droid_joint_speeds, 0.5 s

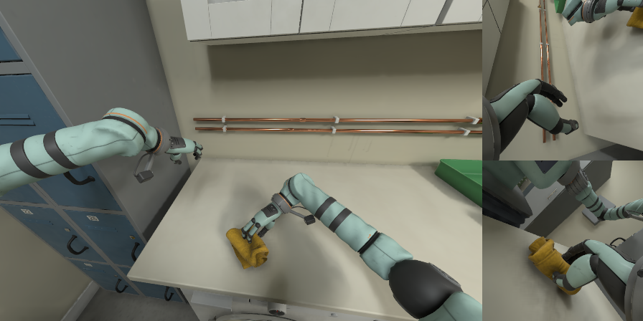R joints 70 17 -47 64 148 -104 -48, 439 75 25, -28 32 -90, -60 68 43, 16, tips 14 30 101, 17 57 104, 3 60 104. L joints 73 94 -44 123 90 -67 18, 523 297 225, 47 34 -81, -67 74 -8, 39, tips 12 -13 105, 18 -65 105, 3 -65 106. Torso joints 214. Base. Head 15 24. Camera 167 25 481, 81 23 -54, 25 -97 -4

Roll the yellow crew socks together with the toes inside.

[-0.02, -0.02, 0.02, -0.02, 0.04, 0.00, -0.01, 1.00, 0.001, 0.018, -0.007, 0.000, -0.020, -0.007, 0.001, -0.019, -0.003, 0.00, 0.00, 0.00, 0.00, 0.00, 0.00, 0.00, 0.51, 0.000, 0.000, 0.000, 0.000, 0.000, 0.000, 0.000, 0.000, 0.000, 0.000, 0.000, 0.000, 0.000, 0.00, 0.00]
